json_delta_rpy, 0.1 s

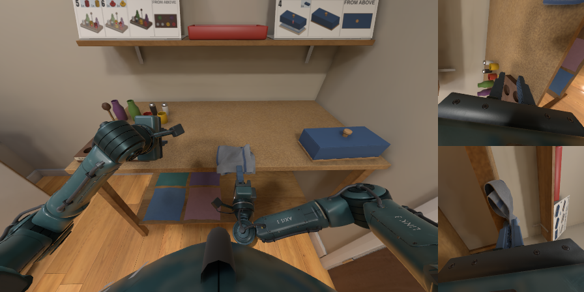R 464 -76 44, 99 -1 11, -11 -1 99, 4. L 489 180 182, 82 2 -57, -57 -1 -82, 26. Base. Head 0 41. Camera 113 0 470, 75 0 -66, 0 -100 0

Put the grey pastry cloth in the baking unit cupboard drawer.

{"right": {"grip": 0.00}}
